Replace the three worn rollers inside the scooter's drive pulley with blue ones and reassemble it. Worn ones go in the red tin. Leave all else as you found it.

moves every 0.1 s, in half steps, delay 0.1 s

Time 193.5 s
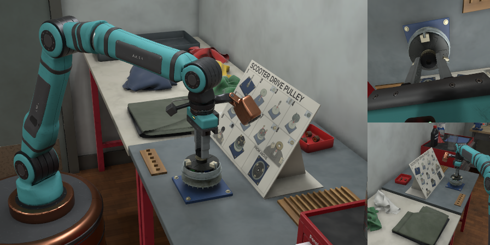C525 R511669562500600500473500596033

R495498504500638500500
R495498504501638502500
R495498504501638502500
R495498504501638502500
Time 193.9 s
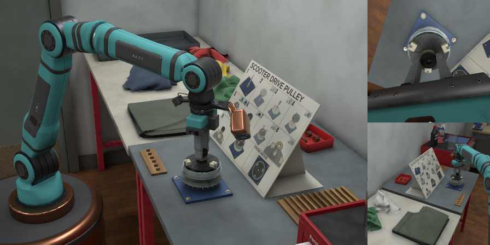C525 R510669562500600499552500585033

R496498506500638500500
R496498506500638500500
R496498506502638499500
R498498505502638499500
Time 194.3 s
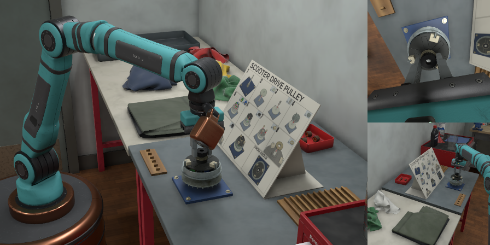C525 R510669562500600499598500521033

R498498505502640499500
R497496503503640501500
R498496505502638499500
R498496505502638499500
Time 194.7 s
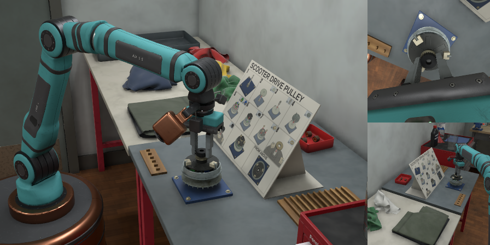C525 R510669562500600500582500443033

R498496505500636500500
R498496505502638499500
R497496503502638499500
R497496503502618499500
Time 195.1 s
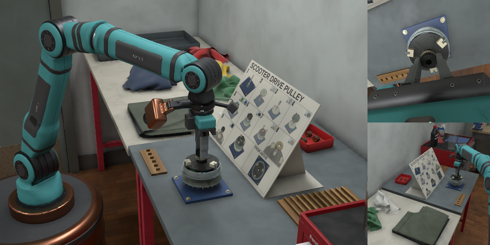C525 R510670562500600500514500401033

R497496503500574500500
hold
hold
hold
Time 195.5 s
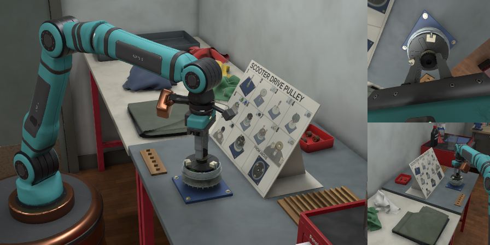C525 R510670562500600500463500407033

hold
R497496503500502500510
R497496503500502500507
hold
R499498503
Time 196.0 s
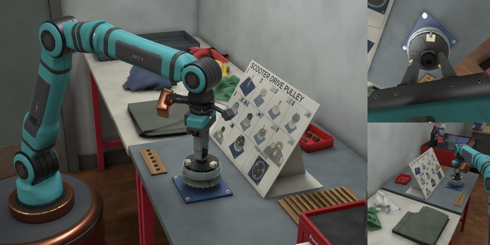C525 R510669562500600500462500408040

R499498503500478500500
R499498503500436500500
R499496503500396500500
R499496503500372500500
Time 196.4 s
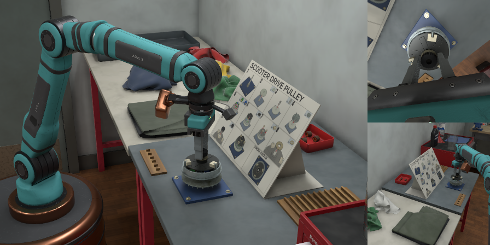C525 R510670562500600500474500404040

R499496503500366500500
R499498503500364500500
R499498503500364500500
R499496503500364500500
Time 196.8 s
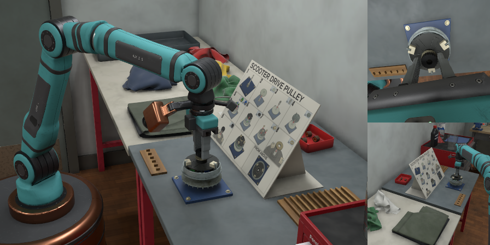C525 R510670563500600501549501413040

R498496501499364498500
R498496501499364498500
R496496502499364498500
R497496503497364499500
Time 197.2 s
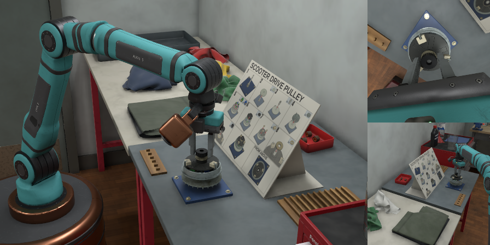C525 R510670562500600501597500476040

R499496503497364499500
R499496503499364498500
R499498503500364500500
R498498501500364500500
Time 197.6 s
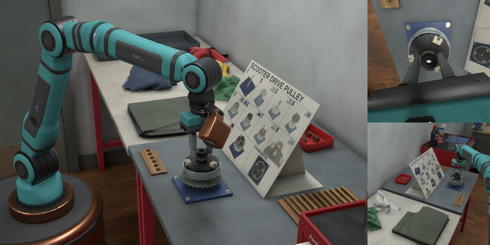C525 R510669562500600500584500554040

R499498503500364500500
R499496503500364500500
R499496503500364500500
R498496501502364499500
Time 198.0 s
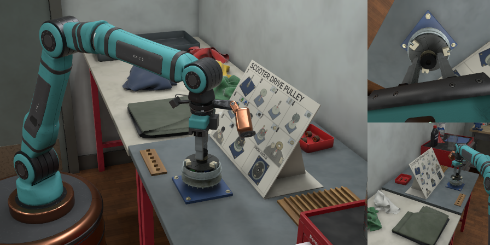C525 R510670562499600500518500598040

R498496501502364499500
R498498501502364499500
R499496503500386500500
R497496503500428500500
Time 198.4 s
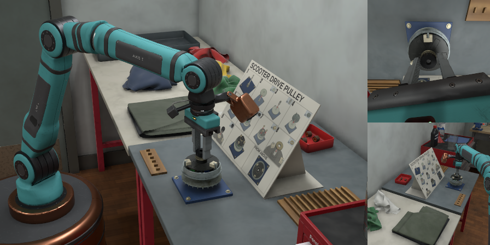C525 R510670562500600500440500580040

R499496503500468500460
hold
R497498503
hold
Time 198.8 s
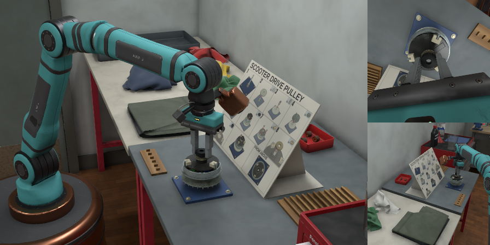C525 R510669562500600500418500557033

R497498503500522500500
R497498503500564500500
R497498503500606500500
R497498503500630500500
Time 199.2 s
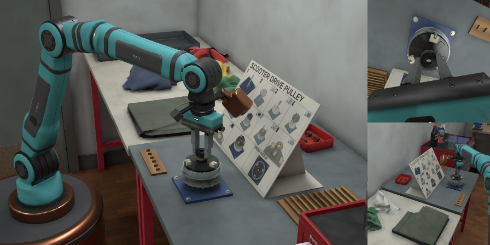C525 R510669562500600500431500572032

R497498503500636500500
R497498503500638500500
R497498503500638500500
R495498504500638500500
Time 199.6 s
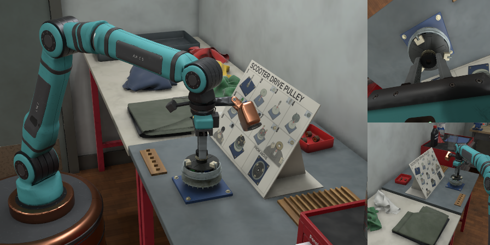C525 R510669562500600500504500600032

R495498504500638500500
R495498504500638500500
R495498504500638500500
R495498504500638500500
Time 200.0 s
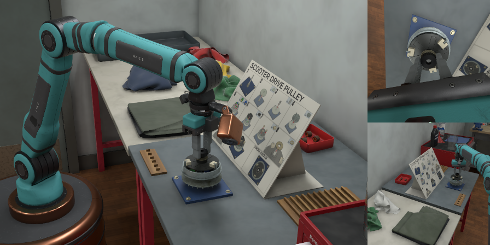C525 R510670562500600500575500566032

R496498506500638500500
R498498505500638500500
R498498505500638500500
R498498505502638499500
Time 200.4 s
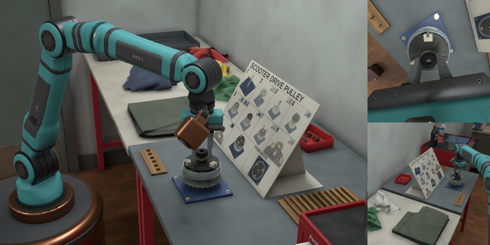C525 R510670562500600500600500490032

R497498503502640499500
R497498503502640499500
R497498503500638500500
R498498505500638500500
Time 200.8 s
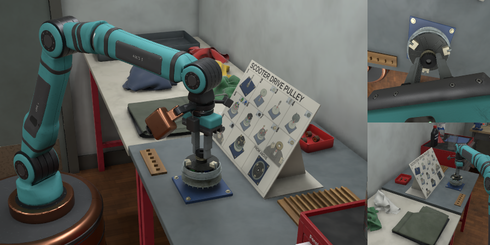C525 R510670562500600500561500421032

R498498505500638500500
R498498505500638500500
R497498503500618500500
R497498503500574500500
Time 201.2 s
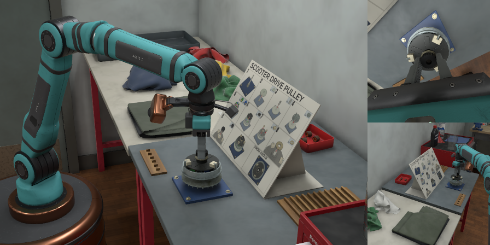C525 R510670562500600500484500401032

R497498503500534500500
hold
hold
hold
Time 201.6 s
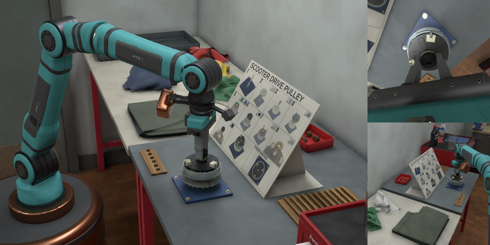C525 R510670562500600500463500407032

R497498503500502500510
R497498503500502500508
hold
R499498503500500500500
R499498503500480500500
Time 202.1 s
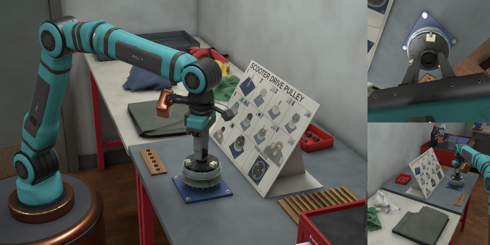C525 R510670562500600500462500408040

R499496503500436500500
R499496503500396500500
R499496503500372500500
R499496503500366500500
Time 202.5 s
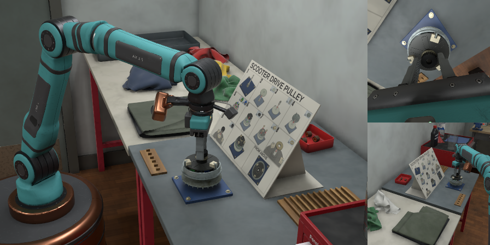C525 R510670562500600500491500400040

R499496503500364500500
R499496503500364500500
R499498503499364498500
R499496503499364498500
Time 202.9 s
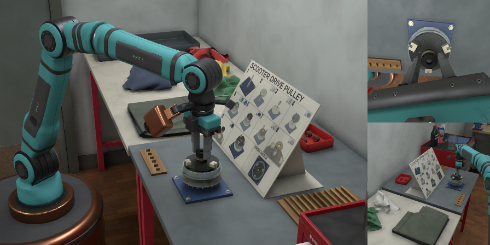C525 R510670562500600501566501425040

R496496502499364498500
R496496502497364499500
R498498501497364499500
R499496503500364500500
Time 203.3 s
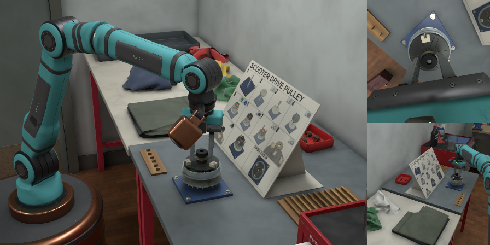C525 R510670562500600501600500496040

R499496503500364500500
R499496503500364500500
R499496503499364498500
R499496503499364498500
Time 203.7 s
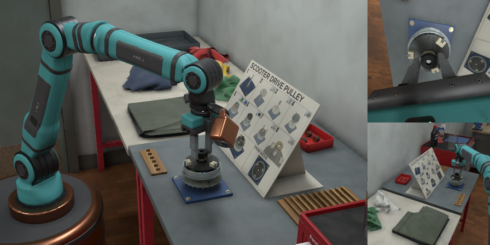C525 R510670562499600500571501570040

R498498501500364500500
R498498501500364500500
R498498501502364499500
R497496503502364499500
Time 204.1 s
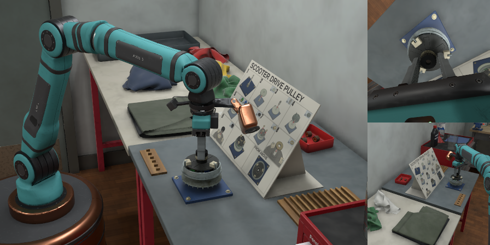C525 R510670562500600499497501600040

R497496503502364499500
R499496503500386500500
R499498503500428500500
R498498501500468500460
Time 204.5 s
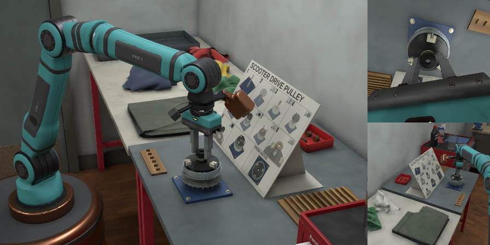C525 R510670563500600500427500568040

hold
hold
R497496503
R497496503501522502500
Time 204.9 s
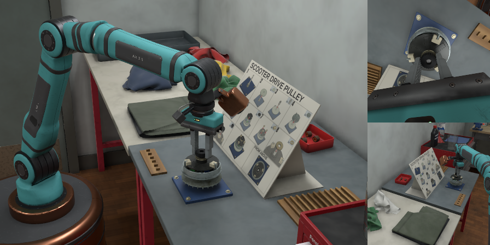C525 R510670562501600500418501557033

R497496503500564500500
R497496503500606500500
R497496503500628500500
R497496503500636500500
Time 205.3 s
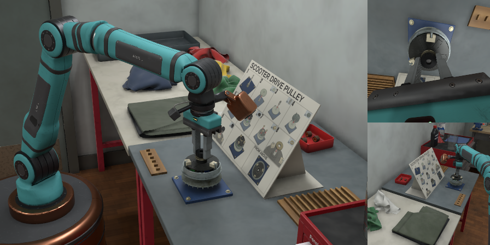C525 R511670562500600500446500584033

R495496504500638500500
R495496504500638500500
R495496504500638500500
R495496504500636500500
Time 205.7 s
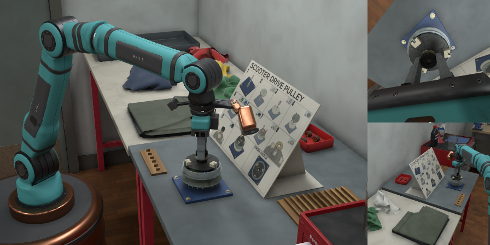C525 R511670562500600500524500597033

R495496504500636500500
R495496504500636500500
R495496504500638500500
R496496506502638499500
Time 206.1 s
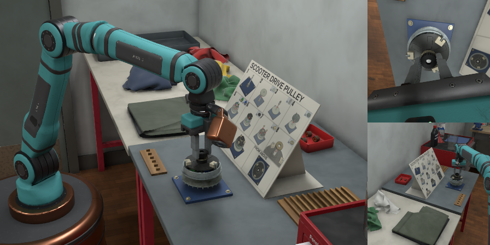C525 R510670562500600499587500550033

R496496506502638499500
R496496506502638499500
R498496505502638499500
R498496505502638499500
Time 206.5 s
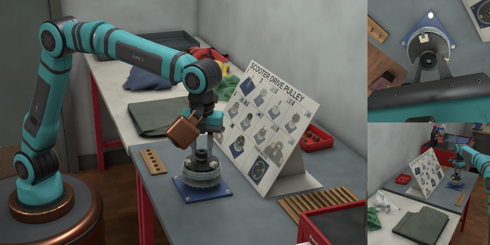C525 R510670562500600500596500471033

R498496505502636499500
R498496505502636499500
R498496505500626500500
R498496505500606500500
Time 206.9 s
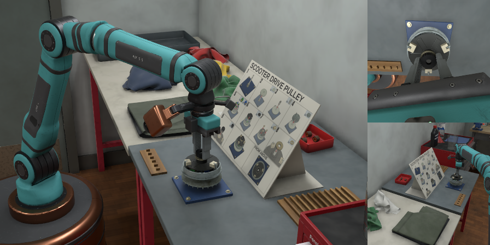C525 R510670562500600500545500411033

R498496505500588500500
R497496503500576500500
R497496503500574500500
R497496503500574500500
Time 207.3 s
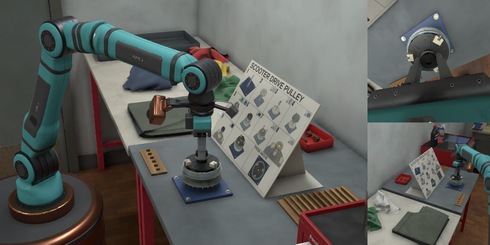C525 R510670562500600500494500400033

R498496505500562500500
R498496505502540499500
hold
hold
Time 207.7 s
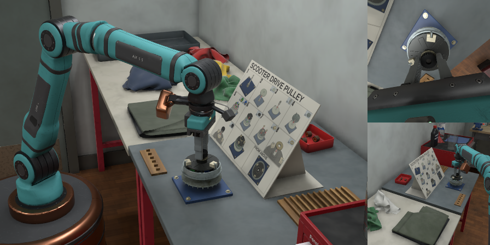C525 R510670562500600500464500407033

hold
R499496503500502500510
hold
hold
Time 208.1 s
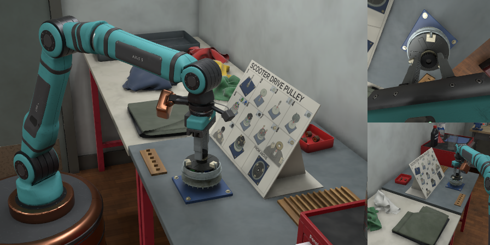C525 R510670562500600500463500407043

hold
hold
hold
R499474503500500500517
R497448503500498500500
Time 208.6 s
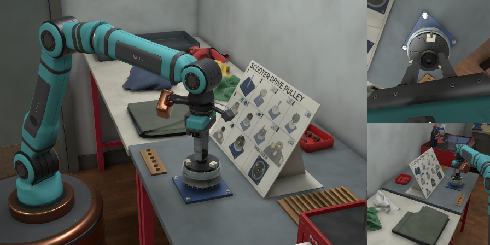C525 R510670562500600500462500407046

R488420512500484500500
R476404521500468500500
R464402528500450500500
R456406536500438500500
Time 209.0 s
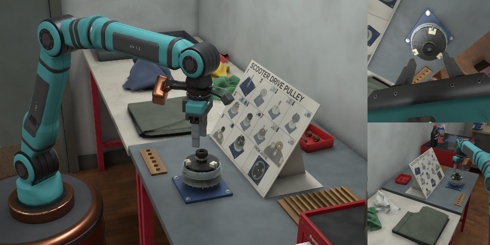C525 R508657564500600500473500404060

R451412538500432500500
R452416540500432500500
R456426534500438500500
R464440528500450500500
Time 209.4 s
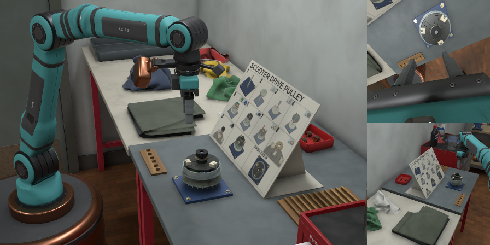C525 R500642570500600500512500401060

R475462519500468500500
hold
hold
hold
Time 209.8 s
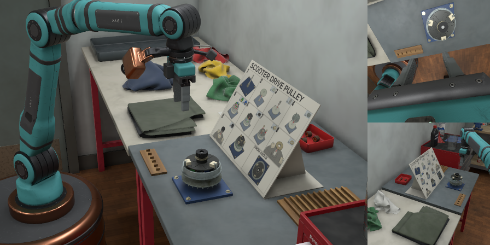C525 R496636573500600501531500405060

hold
hold
R499496503
hold
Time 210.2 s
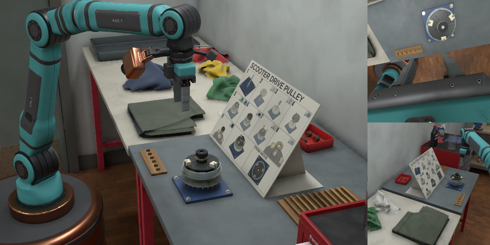C525 R496636573500600501531501405060

hold
hold
hold
hold
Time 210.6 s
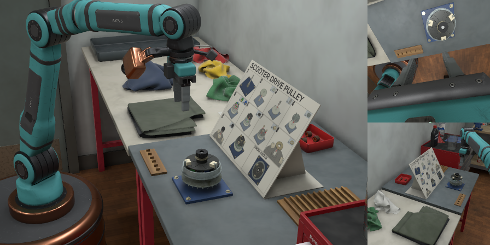C525 R497636573500600501530501405060

done
